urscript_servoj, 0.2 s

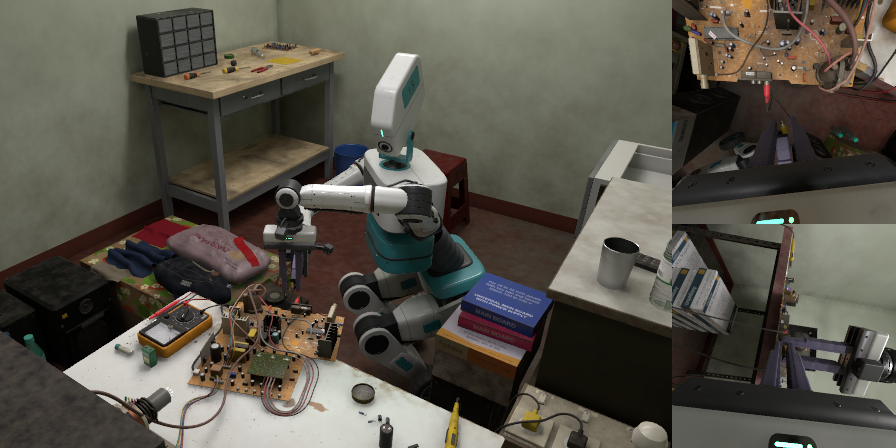R joints 67 -9 -78 77 -141 10 -65, 448 372 21, 22 98 0, -1 0 100, 9. L joints -29 132 33 85 -56 90 95, 461 396 27, 1 4 -100, 98 -22 0, 25. Torso joints 18. Camera 597 1612 866, -18 -86 -47, -98 20 1
servoj([1.1763, -0.1646, -1.3578, 1.3425, -2.4652, 0.1806, -1.1371]) # right
rq_move(237) # right
servoj([-0.5023, 2.3067, 0.5785, 1.4912, -0.9763, 1.5731, 1.6615]) # left
rq_move(206) # left
set_torso([0.018])

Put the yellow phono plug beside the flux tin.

rq_move(255) # right
servoj([-0.5016, 2.3075, 0.5788, 1.4906, -0.9757, 1.5743, 1.6614]) # left
rq_move(255) # left
